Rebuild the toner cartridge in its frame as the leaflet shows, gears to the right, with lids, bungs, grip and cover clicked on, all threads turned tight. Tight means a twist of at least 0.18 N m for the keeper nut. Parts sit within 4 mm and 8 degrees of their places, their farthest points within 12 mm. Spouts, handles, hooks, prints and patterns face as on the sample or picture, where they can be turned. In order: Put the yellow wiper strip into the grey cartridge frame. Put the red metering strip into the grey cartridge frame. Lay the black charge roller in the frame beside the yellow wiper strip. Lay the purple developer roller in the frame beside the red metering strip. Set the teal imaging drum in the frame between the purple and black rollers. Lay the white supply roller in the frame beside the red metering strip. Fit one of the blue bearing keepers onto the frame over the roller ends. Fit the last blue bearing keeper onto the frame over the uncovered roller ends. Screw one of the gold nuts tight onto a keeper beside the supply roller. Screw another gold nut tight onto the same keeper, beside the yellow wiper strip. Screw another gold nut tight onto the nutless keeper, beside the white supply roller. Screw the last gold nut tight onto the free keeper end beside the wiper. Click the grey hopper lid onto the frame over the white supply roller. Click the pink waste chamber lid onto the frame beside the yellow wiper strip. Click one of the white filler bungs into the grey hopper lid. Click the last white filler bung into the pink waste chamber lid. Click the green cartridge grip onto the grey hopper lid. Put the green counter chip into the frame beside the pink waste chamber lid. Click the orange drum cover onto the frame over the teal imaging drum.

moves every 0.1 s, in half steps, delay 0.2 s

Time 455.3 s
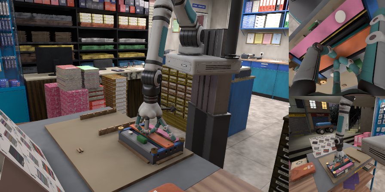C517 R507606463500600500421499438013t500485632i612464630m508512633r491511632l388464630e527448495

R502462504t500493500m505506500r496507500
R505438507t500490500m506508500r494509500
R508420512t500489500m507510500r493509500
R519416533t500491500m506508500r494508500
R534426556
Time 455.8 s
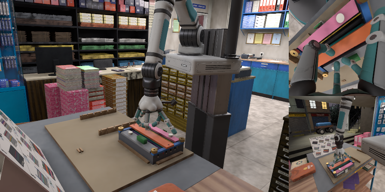C517 R508596463499600499421499438030t500477633i613464630m513518632r487518632l388463630e529443499

R543442569m502503500
R543456569t500499500
R535470557
R526480541
R513490522
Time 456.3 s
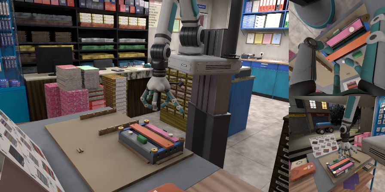C517 R517580478499600499421499438045t500469632i613464630m518525633r482525632l388463630e539426515

R503496508
hold
hold
hold
hold
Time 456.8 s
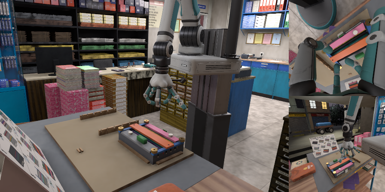C517 R519578482500600500421499438046t500469632i613464630m518525633r482525632l388463630e542423519

hold
hold
hold
hold
hold
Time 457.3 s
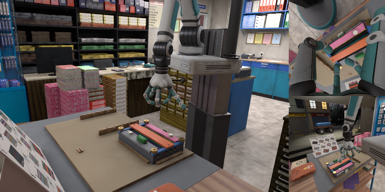C517 R519578482500600500421499438046t500469632i613464630m518525633r482525632l388463630e542423519

hold
hold
hold
hold
hold
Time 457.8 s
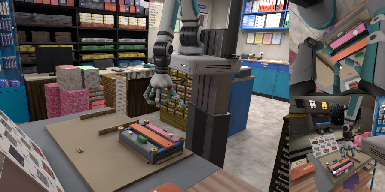C517 R519578482500600500421499438046t500469632i613464630m518525633r482525632l388463630e542423519

done
